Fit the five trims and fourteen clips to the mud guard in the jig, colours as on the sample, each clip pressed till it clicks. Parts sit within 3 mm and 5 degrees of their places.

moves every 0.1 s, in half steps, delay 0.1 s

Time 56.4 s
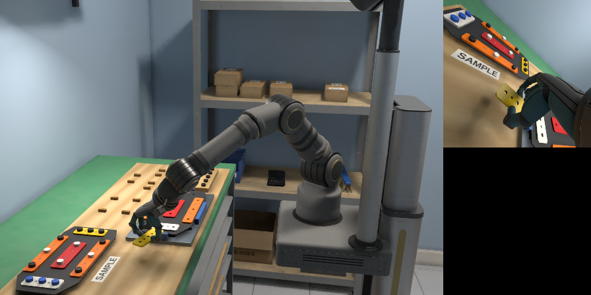C516 R454633505500600500416500555018t514518591i515559592m505537554e540558533

R520490621500546500500
R520494623500546500500
R520494623500548498500
R520496621502548500500
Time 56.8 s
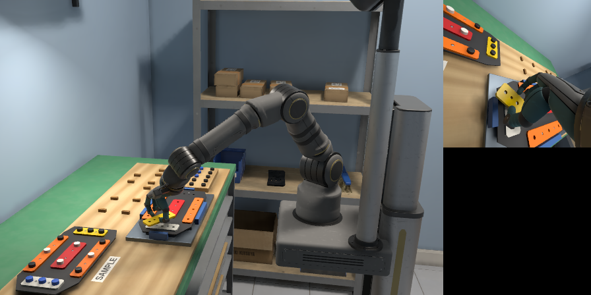C516 R458631527499600499436500577018t514518591i515559592m505537553e543553539

R520496621502546500500
R520500621500546500500
R520500621500546498500
R520502621500546498500
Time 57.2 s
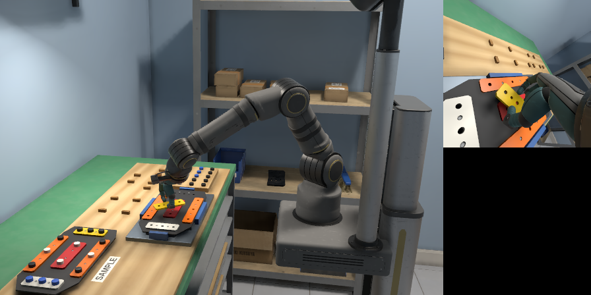C516 R462630549499600500461500592018t514518591i515559592m505537553e544550544

R518504621500546500500
R518506619500546500500
R518510613502546500500
R515512596502544500500
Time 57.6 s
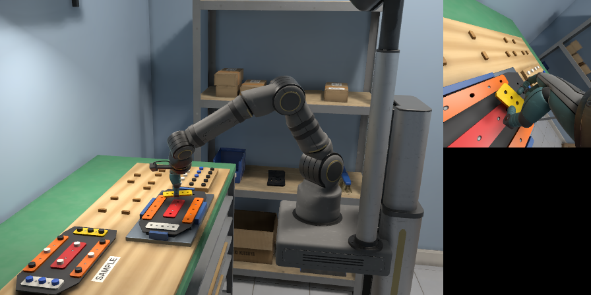C516 R465631571499600499489501599018t514518591i515559592m505537553e542550548

R512514576500540500500
R507514546500528500500
R503514520
hold
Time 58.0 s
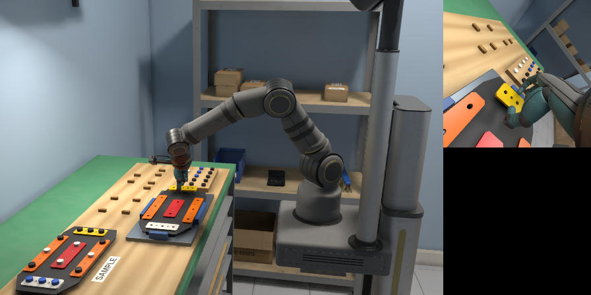C516 R468634586499600500514500599018t514518591i515559592m505537553e537552551

R500504502
hold
hold
hold
hold
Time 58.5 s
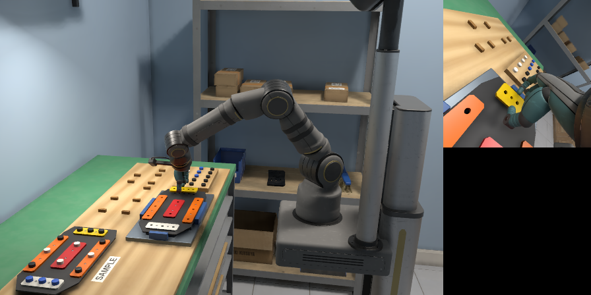C516 R468635586499600500516500599018t514518591i515559592m505537553e536553550

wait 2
R500502500
R502506500498504504500
R504508500
R504508500
R502508500
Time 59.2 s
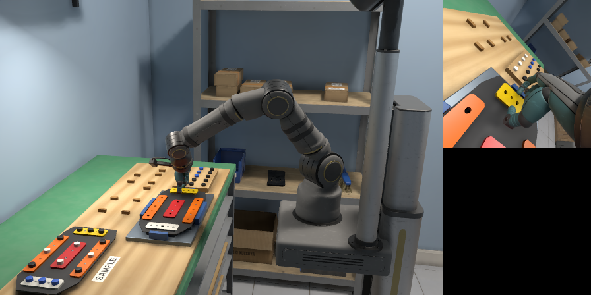C516 R468636586498600500517501598018t514518591i515559592m505537553e536553550

R500510500
hold
R498504502
hold
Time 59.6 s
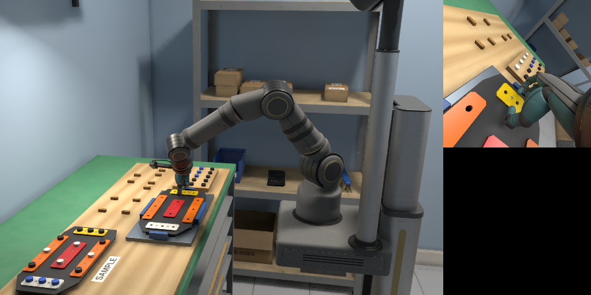C516 R468638586498600500518501598018t514518591i515559592m505537553e536553550

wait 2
Rt501504499i500496499
Rt501500500i500499500
Rt500499500i500501500
Rt500498500i500502500
Rt499497500i500503500
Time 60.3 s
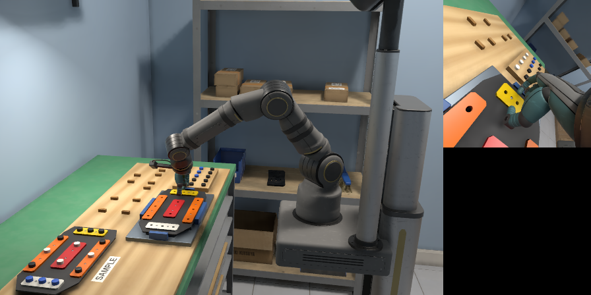C516 R468638586498600500518501598019t515517591i515560592m505537553e536553550

Rt499497500i500503500
Rt499499500i499503500m500499503
hold
R500492502i499502500
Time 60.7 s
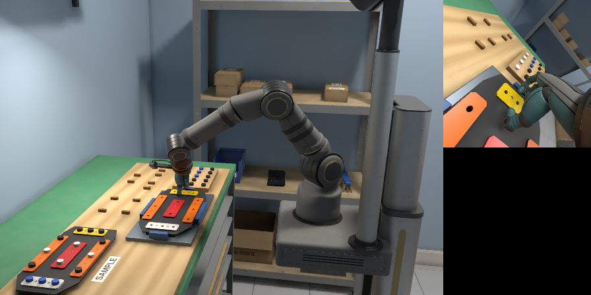C516 R468638586498600500518501598023t514514591i514563592m505537555e536553550

R500478502
R502472504500496502500m500500502
R502476510500486502500m500500504
R503484516500474500500t501506500i500495500m500500506
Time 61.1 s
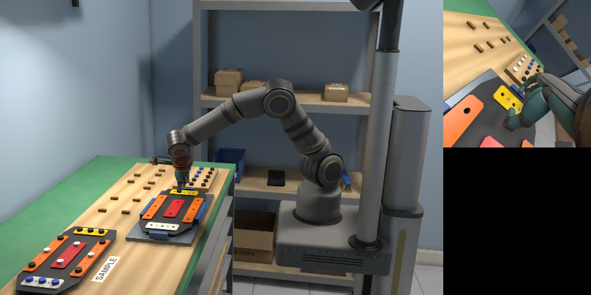C516 R468634586497600500516501599023t513515591i514564592m505536557e537552550

R503488522500464498500
R505488528500458498500i500495500
R505490530500454500500t500502499i501495500
R505492532500454500500i501495500
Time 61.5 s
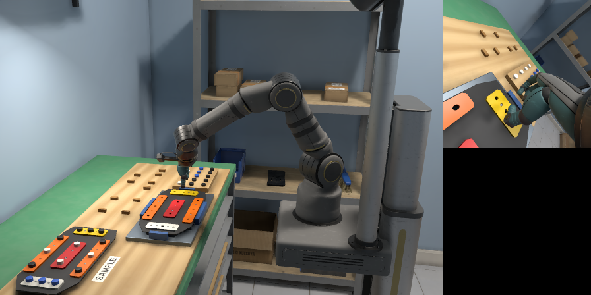C516 R469632590498600499493501600015t514520591i514559592m505536562e542548553

R505494532500454500500t500501500
R505494532500454500500t500502500
R505496532500454500500t500499500
R505496532502454500500t500502499i500497499m500500499
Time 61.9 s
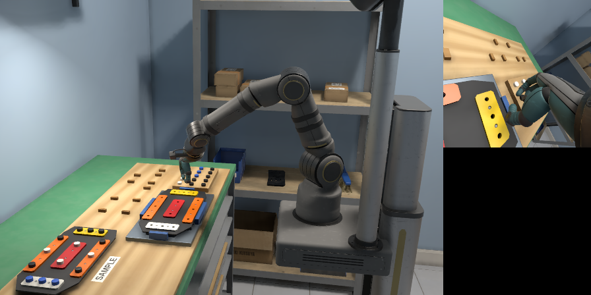C516 R470631596498600498464501593011t514522591i515555592m505536562e548545558

R505498532502454500500t500500499i499500500m500501500
R505498532500454500500t500503499i500498499m500500499
R505498532500454500500t501501500i500501500m500500501
R505498532500454500500i500501500
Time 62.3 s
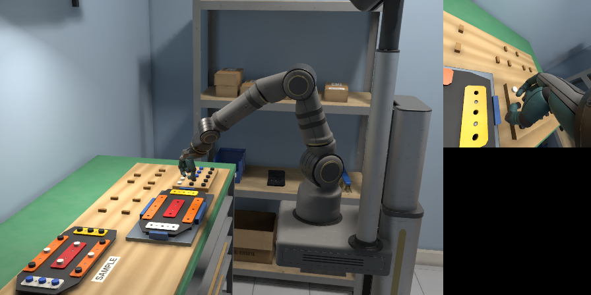C516 R471631601499600499439501579009t514523590i515554591m505537562e553543562

R505498532500454500500t500500501
R505500532500454500500
R505500532500454500500
R505500534502454500500
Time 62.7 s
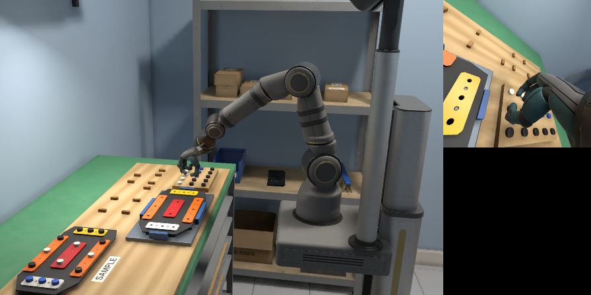C516 R472631607500600498419501558009t515524591i515555591m505536563e556542567

R505500534502454500500
R505500532500452500500
R505500532500452500500
R505500532500452502500
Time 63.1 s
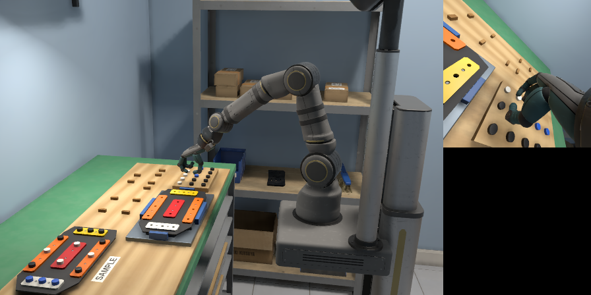C516 R473631613500600499406501533009t514524591i515555591m505537563e556542573

R503502532500452502500
R503502532500452502500
R505504532500452500500
R505506532502454500500
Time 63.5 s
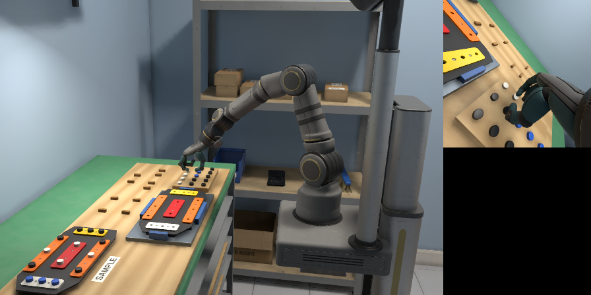C516 R474631618500600499400500503009t514524591i515555591m505537563e555544580

R505506532502454500500
R505506530500454500500
R505508530500454500500
R505510530500454500500
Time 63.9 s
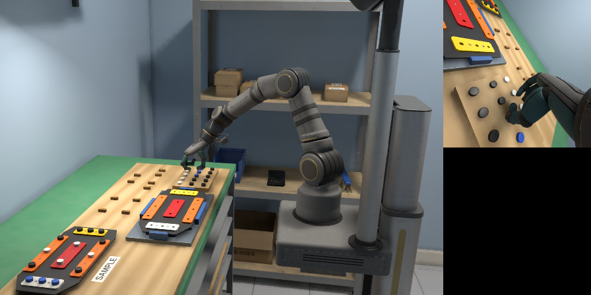C516 R475632624500600499403500474009t514524591i515555591m505537563e552548588

R505510530500456500500
R505512526500458500500
R505512522500464500500
R502514514500474500500
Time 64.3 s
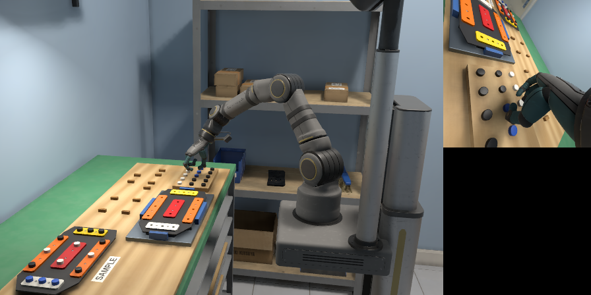C516 R476634629500600500414500449009t514524591i515555591m505537563e549553596

R500514508500486500500
R500512502
hold
hold
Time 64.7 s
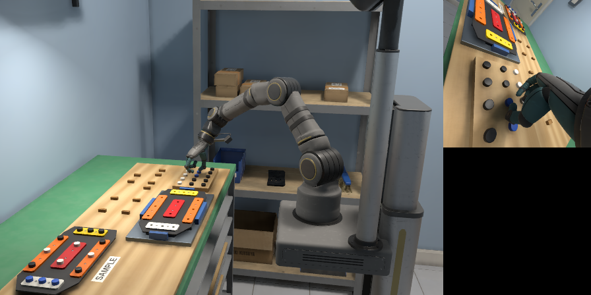C516 R476636630500600500419500441009t514524591i515555591m505537563e547556600

hold
R498500500
hold
R500508500
R502522498
R502526498
R500520500
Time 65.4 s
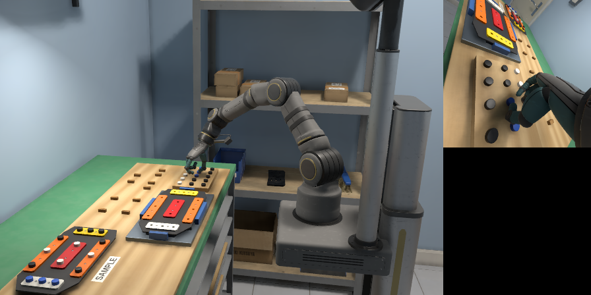C516 R477638630500600500419500441009t514524591i515555591m505537563e547557600

Rt500505500i500495501
R500504500
R500502500i500495500
Rt500498499i500499499
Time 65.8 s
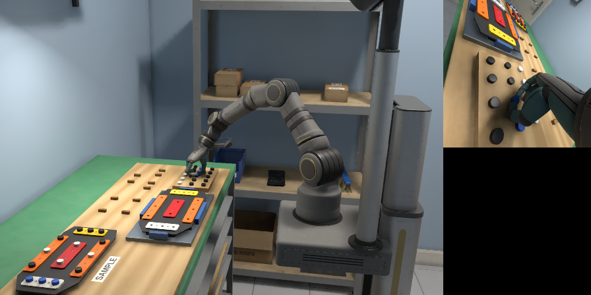C516 R477641630500600500419500441005t514527591i515552592m505536563e547558601

Rt501501498i501497498m500500499
Rt501505497i501494497m500500497
Rt501507497i501493497
Rm500500497
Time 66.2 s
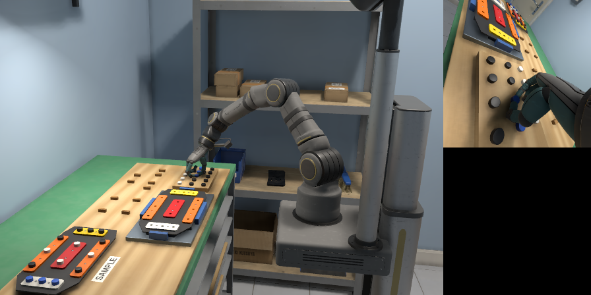C516 R477641630500600500419500441005t515526590i515550591m505537561e547558601

R500484500t500507497i501493497m500500497
R500452500
R495436478m500500497
R484446438
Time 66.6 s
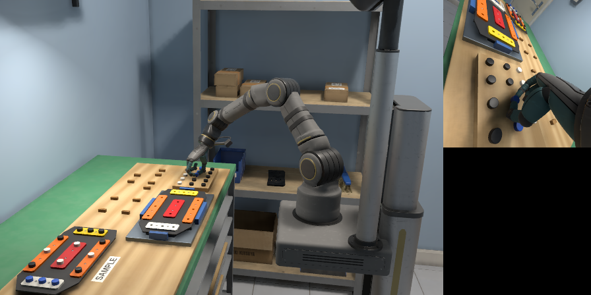C516 R477638630500600499419500441004t514527590i515550591m505537558e547557600

R477468401
R472482385t501507497m500500498
R474490383
R472492383
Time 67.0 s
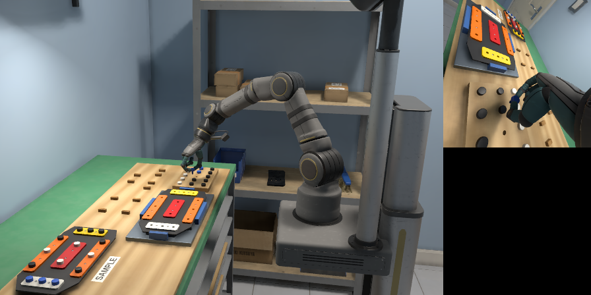C516 R473630616500600500419500441004t514527590i515550591m505537555e549550591

R472494383m500501498
R472494381
R472496381
R474496383
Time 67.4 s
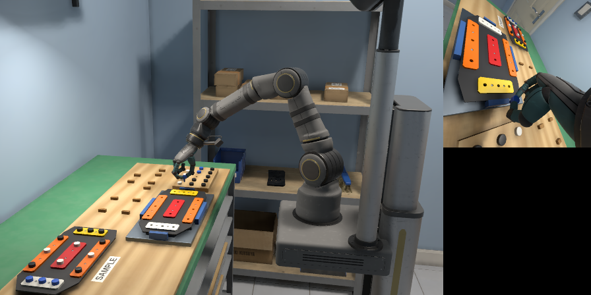C516 R468629594500600500419500441005t514527590i515550591m505537553e550547583

R474498383
R472496383
R472498381
R472500383
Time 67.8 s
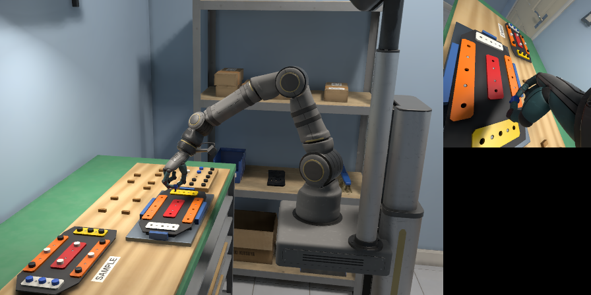C516 R463629572500600500419500441005t514527590i515550591m505538553e550545577

R472500383
R472502383
R474502385
R474504387
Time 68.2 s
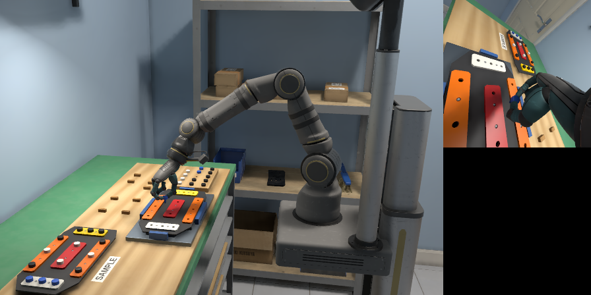C516 R458629551500600500419500441005t514527590i515550591m505538553e546546572

R477506397
R479506415
R486508442
R493512472
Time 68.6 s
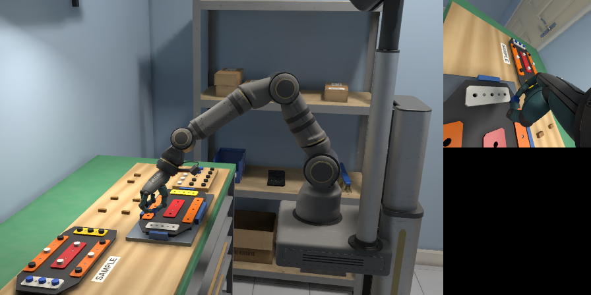C516 R453630531500600500419500441005t514527590i515550591m505538553e541548566

R498510492
hold
R500502502
hold
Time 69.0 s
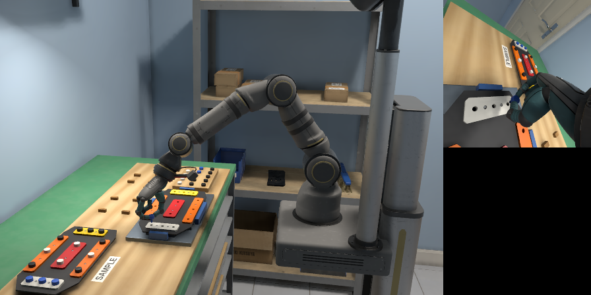C516 R452632528500600500419500441005t514527590i515550591m505538553e539549565

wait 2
R498502502
R498506502
R498510504
R498512502
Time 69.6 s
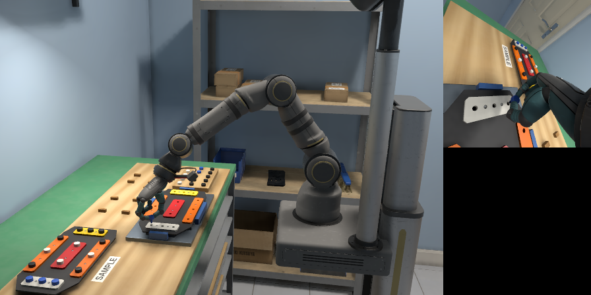C516 R452632528500600500419500441005t514527590i515550591m505538553e538549565

R498512502
R500512502
R500512502
R500512502
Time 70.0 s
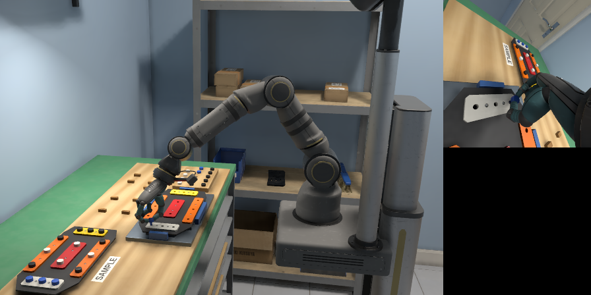C516 R452635528500600500419500441005t514527590i515550591m505538553e537550565

R500512502
hold
hold
hold
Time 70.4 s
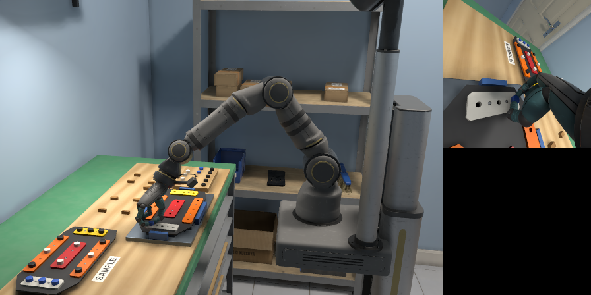C516 R452637528500600500419500441005t515527590i515550591m505538553e536551565

Rt501506498i501494498
Rt500502499i500498499
Rt500499500i500501500
hold
Rt500498500i500502500
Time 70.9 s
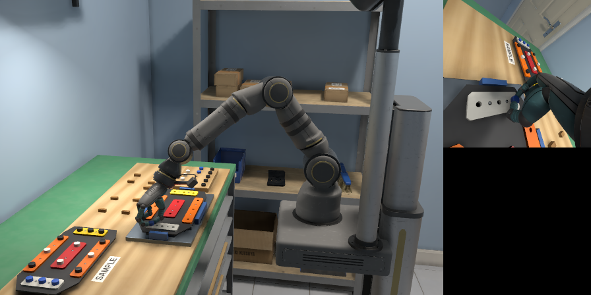C516 R452637528500600500419500441005t515526590i515551592m505538553e536551565

Rt500498500i500502500
Rt500498500
Rt500499500i500502500m500499502
Rm500499506
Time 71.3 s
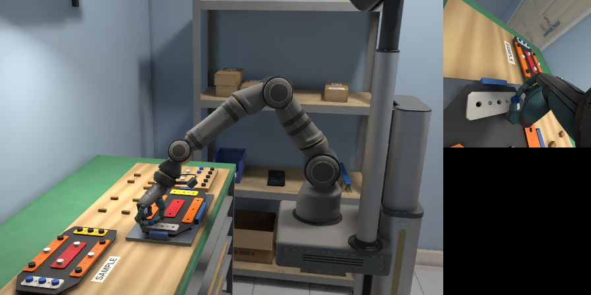C516 R452637528500600500419500441009t514524590i515553592m505538553e536551565

R500490500m500498506
R500482500t500502500i500498500m500500507
R500480500t500505500i500495500
R500488500m500501503
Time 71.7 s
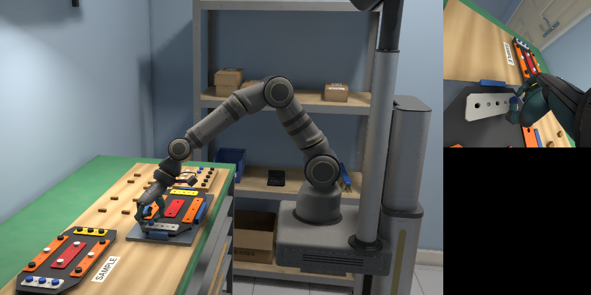C516 R452635528500600500419500441008t514524590i515553592m505536560e537550565

Ri500495500
R500500500i500495500
R500502500t500501500i500495500
R500504502t500502500i501495499
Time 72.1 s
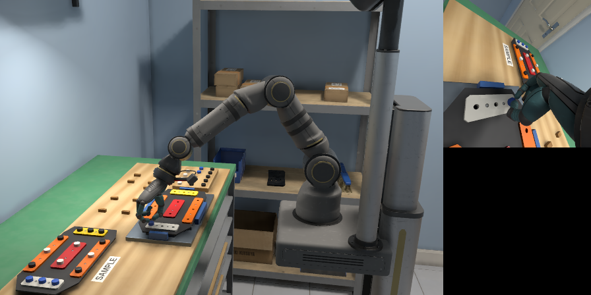C516 R452634528500600500419500441001t514529590i515547592m505537562e538550565

R500508502t500503500i501496499
R500512502t500504500
R500516502t500504500i500498500
R500520502t500504501
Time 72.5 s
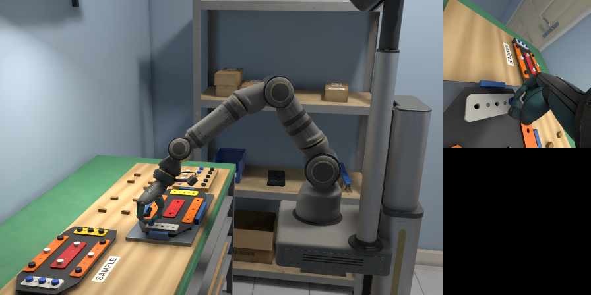C516 R452635528500600500419499441000t514532590i516543590m505537562e537550565

R500524502
R500526502
R500526502t501503501
hold
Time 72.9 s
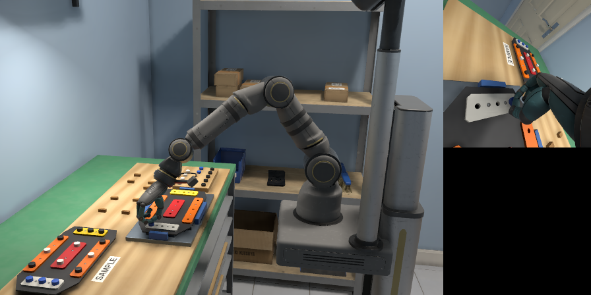C516 R452636528499600499419499441000t514534589i516542590m505537562e537551565

hold
R500506502t501493502i499510502
R500486504t501487503i498516502
R505478520t501485503i497518502
R509474544t500488501i498510501
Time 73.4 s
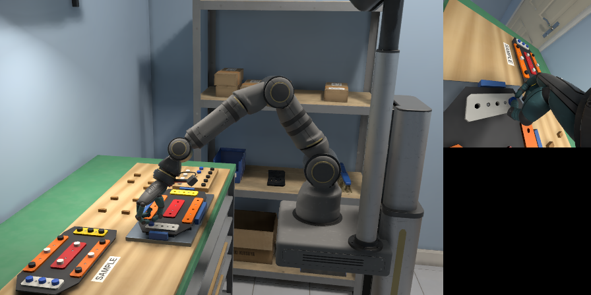C516 R452635528500600500419500441006t515527591i515553592m505537562e537550565

R516480578t500498499i500501500
R521484601t500503499i501496500
R526488617
R528490623
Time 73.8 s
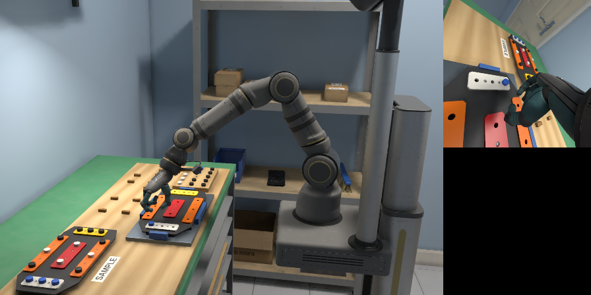C516 R455631542500600500419500441012t515522591i515557592m505537562e542548570

R528494625i500499500
R528496627
R528498627e519496521
R528498627
